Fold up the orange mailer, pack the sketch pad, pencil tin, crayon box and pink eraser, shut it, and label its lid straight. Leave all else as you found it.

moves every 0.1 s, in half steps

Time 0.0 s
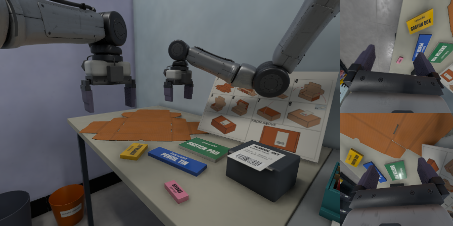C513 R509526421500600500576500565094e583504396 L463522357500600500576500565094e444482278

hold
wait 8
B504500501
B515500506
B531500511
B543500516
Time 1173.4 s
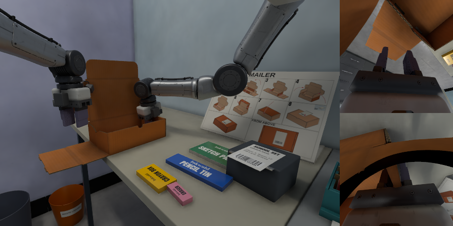C513 R482560432513598513570482569018e550505394 L426540376503600499598497479036e422468300

R505500488485500514481 L440518435500418498500
R503496489482500519500 L443522436500420498500e498496445
R500498494484500518500 L439522437500420500500
R498500499491500513500 L437524439500418500500
L440530443500420500500
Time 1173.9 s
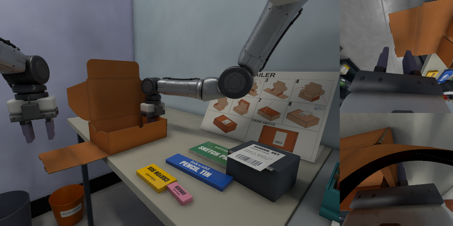C513 R482560430499600500571501570009e554507392 L411546360504600501587496550036e422468286

L450546451500438500500
L462562462500458500500
L481578480500480500500
L495586495
L503578505
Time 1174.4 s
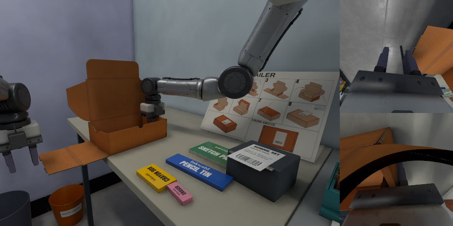C513 R482560430500600500571500570009e554506392 L404561353504600502571496571036e427475286

L508560508
L511532512
L514504515500500500515
L512472514502500500500e488486495
L511448512503500497527e481474482
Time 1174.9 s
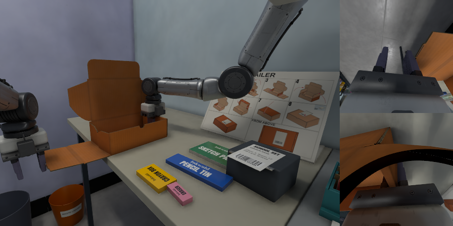C513 R483560431500600501571499570009e554507392 L406566355503600502571496570043e429478289

L514434515505500495500e480470476
L520428522505500495500
L525424527505500495500
L530422530507500494500
L538430536510500489500
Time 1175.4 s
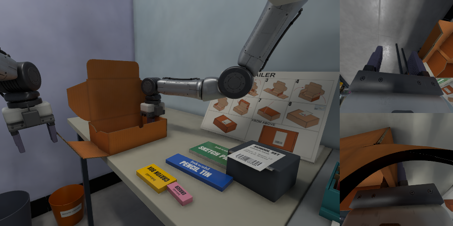C513 R482560430499600500571500570009e554507392 L411547361508599507571489570062e424471284

L546442544513500486500
L550464551518498481500
L552482553521498478500
L552498553526500473500
L555510554530500470500
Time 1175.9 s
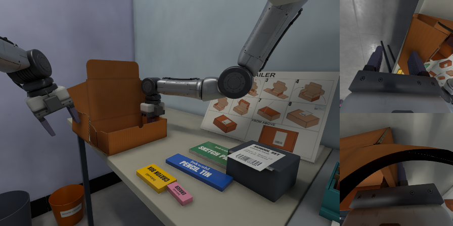C513 R482560430500600500572500570009e554507392 L424540374527593525566463565062e425472285

L560526557532500469500
L560532557528500472500e529542526
L554524552510500491500e517524537
L547510546488500511500
L544498543474500527500
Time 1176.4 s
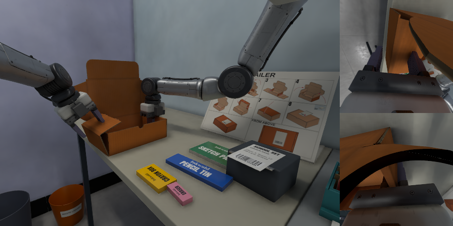C513 R482560430500600500571500570009e554506392 L438545387534588533562452562062e430479293

L539500540467500533497
L528516528466500535500
L517530516467500533500
L507526504477500522500
hold
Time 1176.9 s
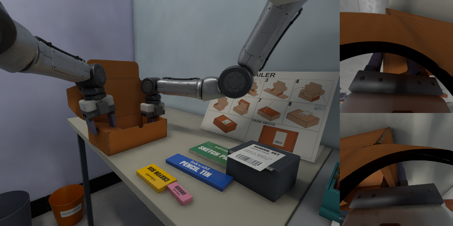C513 R482560430500600500571500570009e554506392 L443549392511599510570485570059e432480309

hold
hold
L500502500
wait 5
R499498502
hold
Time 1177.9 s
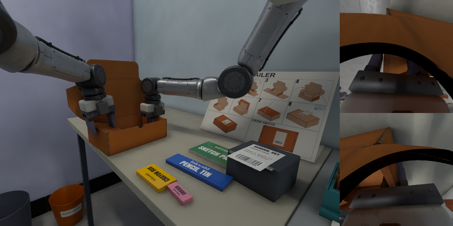C513 R482560430500600500571500570009e554506392 L443549392511599510570485570059e432480309

hold
hold
L501522498487500514496
L501540496474500527487
L500546494468502531500
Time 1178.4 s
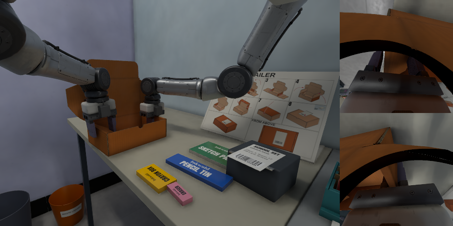C513 R481560430500600500571500570009e554506392 L443553392502600502571497570055e434481314

L494538491472502528479
L491528488480500519500
L496520491486500512483
R495498495 L496512491492500508500
L490506486491500506490
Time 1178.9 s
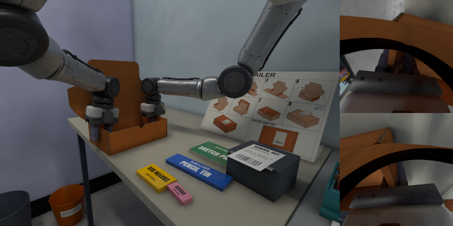C513 R482560431500600500571500570009e554506393 L440557390488599488570517569032e436481320

L487502483491500506490
L487500481492500508490
R500498498500500500500 L490500486491500506490
L496502493493500506490
hold
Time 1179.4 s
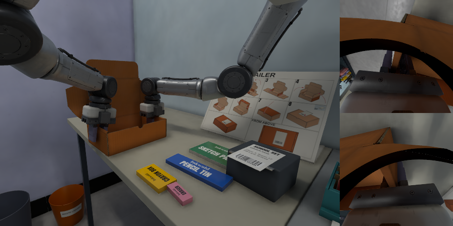C513 R481560430500600500571500570009e554506392 L438556387487598486570519569020e435481318

R500498502 L499504496
L500514498
L500524498495500503495
L500534498
L501540498e512510516
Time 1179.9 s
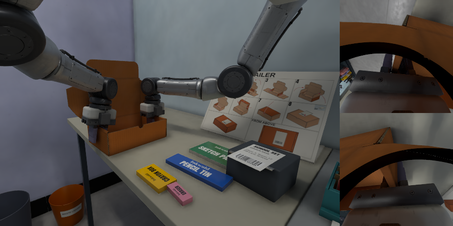C513 R482560431500600500571500570009e554506393 L438558388486598486570520569020e436481319

L505536497
L505524497497500503510
L502522493496500501508
L502524491498500500500
hold
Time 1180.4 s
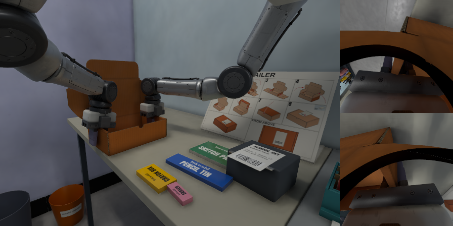C513 R482560431500600500571500570009e554506393 L438560388486598486570519569023e436482320

R500498498500500500515 L502520493
L502506493
L502494493
L505492495
hold
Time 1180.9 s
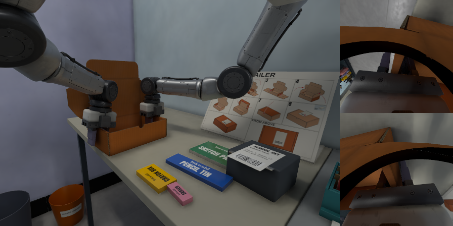C513 R481559430500600500571500571024e554507393 L438559387486598485569520569027e436482319

hold
hold
hold
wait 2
L500498500
R500492500e499490496 L500490500e498488500
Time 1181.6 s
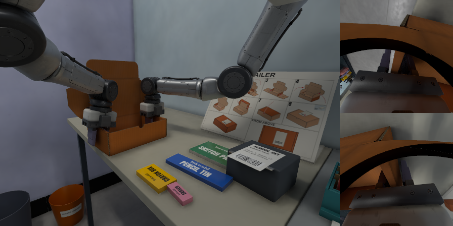C513 R481559430500600500571500570024e554506393 L438559387486598485569521569027e436482319

R500478500e499476496 L498476500e500474500
R500460500e500462498 L498462500e500460500
R500448500e502456500 L500450500e498454499
R500446500e502456500 L500446500e497452497
R500452500e500456500 L500450500e498454499
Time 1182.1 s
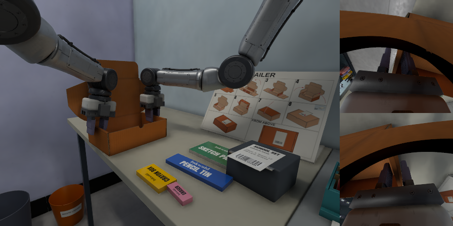C513 R482549430500600500571500570024e554498392 L438549387486598485569520569027e435472319

R500458500e500456500 L500458500e500456500
R500458500e500456500 L500458500e500456500
R500458500e500456500 L500458500e500458500
R500462500e500456500 L500462500e502458501
R500472500e498458500 L500472500e505462503
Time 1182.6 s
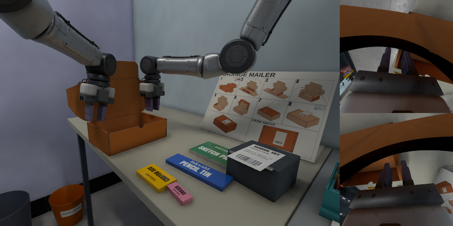C513 R482538430500600500571500570024e554486392 L438538387486598485569520569027e435461319

Re498474500
hold
hold
hold
hold
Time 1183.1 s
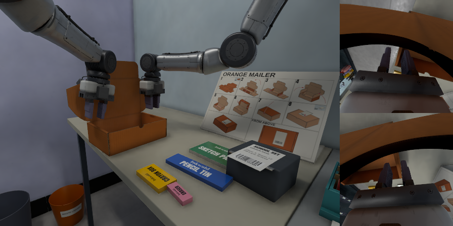C513 R482537430500600500571500570024e553483392 L438536387486598485569521569027e436458319

L522500490
L545500481
L557502473
L556502476500504498500
R498498500 L556502478500522498500
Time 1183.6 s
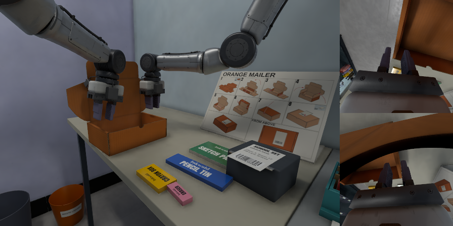C513 R482537430500600500571500570024e554483392 L447536383486598485570520569027e437460316

L556502476497540497540
L556502476495556495540
L554500476495564495540
L554500478495568495540e492490502
L554502476495568495540e491490506
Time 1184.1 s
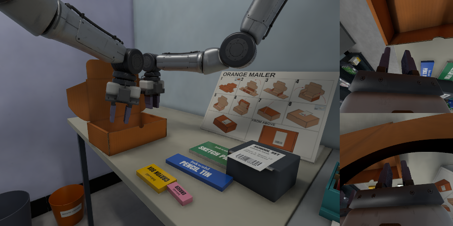C513 R481536430500600500571500570024e553483392 L462537376483598490594519527034e436460314

L554502478495568495540
L556502478494568493533
L556500478494568493500
L556502478495568495500
L558502475495568495500e501492518
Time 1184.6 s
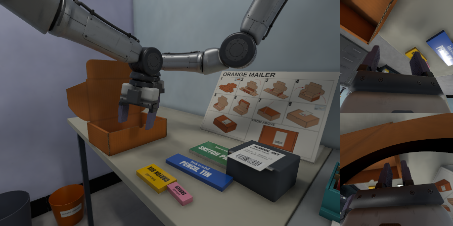C513 R481536430500600500571500570024e553483392 L477537370483598495593515467076e435459316

L558502477497568495500e500492523
L556500478494568493500
L556502476494566493500
L556500478495566495500
L556502478495568495500
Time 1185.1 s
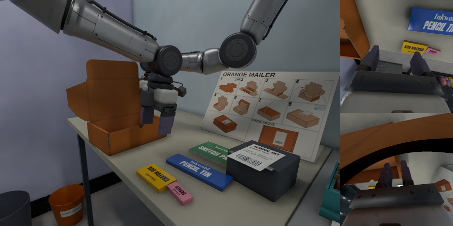C513 R481536430500600500571500570024e553483392 L491538364487599501558508419076e436458322

L558502477495568495500
L556502476495568495500e512492540
L558500475495568495500e515490544
L556500476494568493500e519492545
L556504476494568493500e524506529
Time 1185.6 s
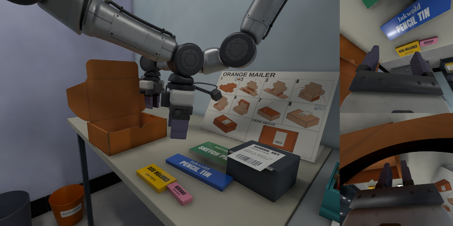C513 R481536430500600500571500570024e553483392 L506538358492600503501503400076e440456332

L556508476495568495500e526520512
L554518476495566495500e531530499
L547528480495566495500e529532493
L530542486496568493500e525528492
L513550495497564495500e520524489
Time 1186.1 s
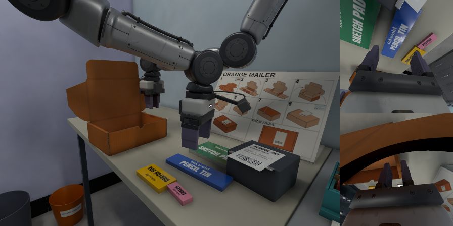C513 R481537430500600500571500570024e553483392 L518544353498600501444500417076e447463333

R500500500 L502536500497542497500e512514489
L500514500
hold
hold
hold
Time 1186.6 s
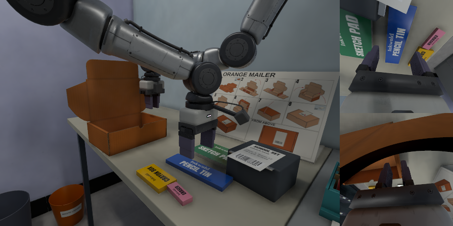C513 R481537430500600500571500570024e553483392 L518548353500600500430500429076e449465331

hold
L499536502e514518488
L499568502e527538468
L500572500e532538469
L500550498500500500486e523522484
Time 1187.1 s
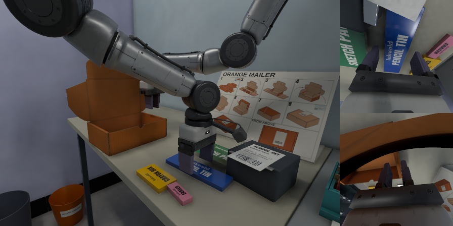C513 R482537430500600500571500570024e553483392 L518560353500600499430500429076e453470327

L499528502e513510495
L499514502500500500473
hold
L500502500
hold
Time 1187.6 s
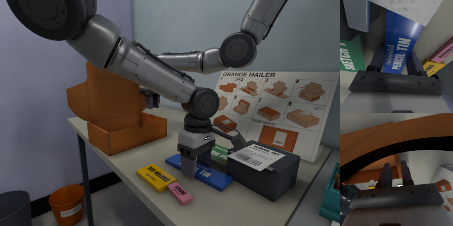C513 R481537430500600500571500570024e553483392 L518563353500600499430500429054e455472327

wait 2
L500500500500500500494
hold
R507500496 L499494502
R541496475 L486466512
R581494453500498500540 L471434524
R605492441500486500540 L462414530
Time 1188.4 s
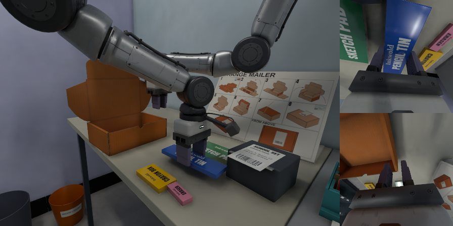C513 R492536424500600500570500571024e562487387 L514554356500600500430500429054e451468328

R608492438500474500540 L461414533500498500500
R606492436500466500540 L454422540500486500500
R602496429500464498540 L448434548500470500500
R593502419500464498540 L438450557500452500500
R585506411498464500534 L433466562500440500500
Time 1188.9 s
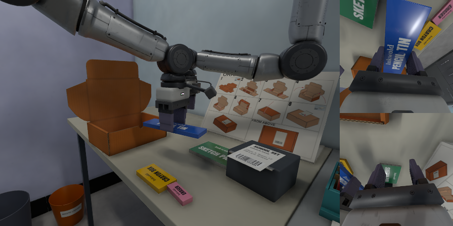C513 R517534406500600500546500589063e591491377 L501537368500600500450500414054e439457328

R577510404498464500500 L430484565500434500500
R572514401500462498500 L428494567500432500500
R565518399500464498500 L428498567500432502500
R562526404500464500500 L426500568500434502500
R551552423500464500500 L426500568500434500500e500496510
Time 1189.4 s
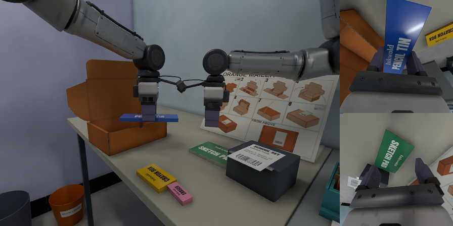C513 R535539381500600500515500599084e614487368 L482536385500600499507499400054e437456326

R534574448500466500500 L426500568500434500500
R515556476500478500500 L425500570500434502500
R504522493 L429508569500434502500
L434522566502434500500
L440534558502438500500
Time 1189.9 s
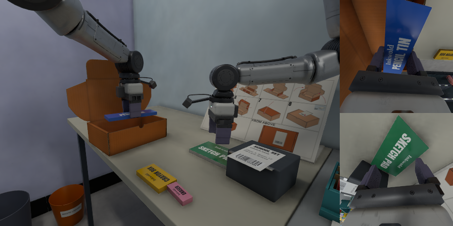C513 R538549376500600500502500600084e618486369 L466537401501600499557499418054e440457332

L463526534500460502500
L486512512
hold
L500500498500500500500
hold
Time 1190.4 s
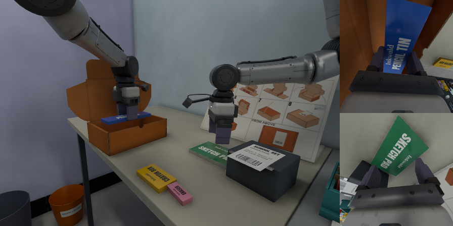C513 R538548377500600500502500600084e618486369 L461541406500600500571500430054e444459334

R500506500 L502506501
R500540500 L502536501
R502572500 L500572500
R502566501 L500592500
R502540500 L502588500
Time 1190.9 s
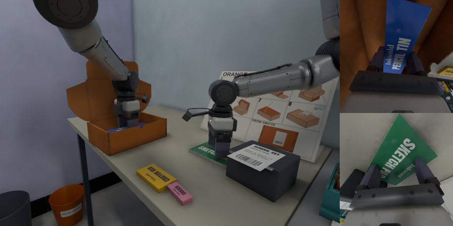C513 R538560377500600500502500600084e615487369 L461555406500600499571499430054e451463338

R500518500 L502562500
R498508500500504500500 L500534500500500502513
R493506506500524500500 L498512500
R488506511500548500500 L498502500
R489506513500560500500
